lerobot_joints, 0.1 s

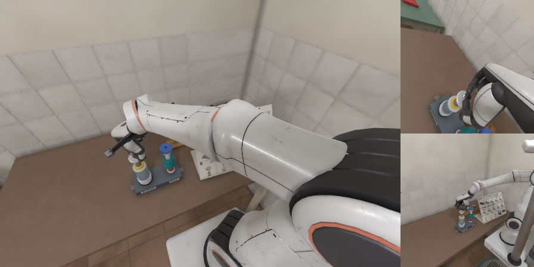R joints -23 -16 130 -2 35 -21, 473 209 221, 1 -1 -100, 87 49 0, 8, tips 24 45 154, 25 85 156, 9 64 89, -15 60 80, -31 59 72. Torso joints 519. Base. Camera 15 125 737, 64 -28 -71, -40 -92 0
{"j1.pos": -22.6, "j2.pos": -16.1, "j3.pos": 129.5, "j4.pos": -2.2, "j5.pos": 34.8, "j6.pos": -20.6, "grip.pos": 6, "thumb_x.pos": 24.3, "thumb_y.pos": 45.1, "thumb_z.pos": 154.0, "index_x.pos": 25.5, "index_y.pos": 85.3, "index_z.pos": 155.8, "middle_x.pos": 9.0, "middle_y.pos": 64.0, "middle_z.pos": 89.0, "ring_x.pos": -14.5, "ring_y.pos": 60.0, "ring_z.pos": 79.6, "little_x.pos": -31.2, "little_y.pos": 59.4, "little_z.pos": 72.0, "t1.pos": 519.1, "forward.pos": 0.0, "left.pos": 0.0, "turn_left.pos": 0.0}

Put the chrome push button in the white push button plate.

{"j1.pos": -22.6, "j2.pos": -15.9, "j3.pos": 130.2, "j4.pos": -1.8, "j5.pos": 33.7, "j6.pos": -20.5, "grip.pos": 0, "thumb_x.pos": 25.3, "thumb_y.pos": 49.5, "thumb_z.pos": 152.1, "index_x.pos": 26.2, "index_y.pos": 80.4, "index_z.pos": 153.9, "middle_x.pos": 9.1, "middle_y.pos": 63.4, "middle_z.pos": 89.3, "ring_x.pos": -14.8, "ring_y.pos": 60.4, "ring_z.pos": 79.4, "little_x.pos": -30.4, "little_y.pos": 59.0, "little_z.pos": 72.3, "t1.pos": 519.1, "forward.pos": 0.0, "left.pos": 0.0, "turn_left.pos": 0.0}
